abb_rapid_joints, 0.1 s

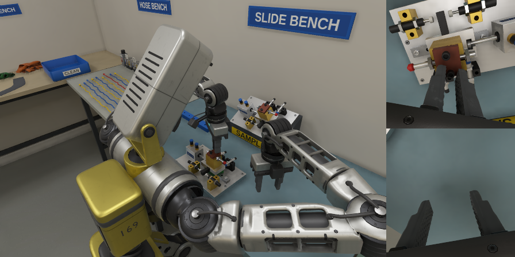R joints 112 53 -97 126 -74 90 14, 340 -180 87, 0 0 -100, 85 -53 0, 50. L joints 124 22 -100 115 -61 81 61, 322 32 126, 1 0 -100, 44 90 0, 14. Torso joints 324. Base. Camera -136 -461 659, 49 67 -55, 78 -62 -6
T_ROB_R: MoveAbsJ [111.8,53.1,-97.5,125.8,-73.6,90.4,13.8], vmax, fine, tool0;
T_ROB_R: g_MoveTo 50.2;
T_ROB_L: MoveAbsJ [123.5,22.3,-100.2,114.6,-60.7,80.8,61.2], vmax, fine, tool0;
T_ROB_L: g_MoveTo 14.4;
Set_torso [323.7];
Set_base [0.0,0.0,0.0];

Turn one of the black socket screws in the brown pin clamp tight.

T_ROB_L: MoveAbsJ [127.6,21.3,-104.3,114.5,-57.8,77.6,89.6], vmax, fine, tool0;
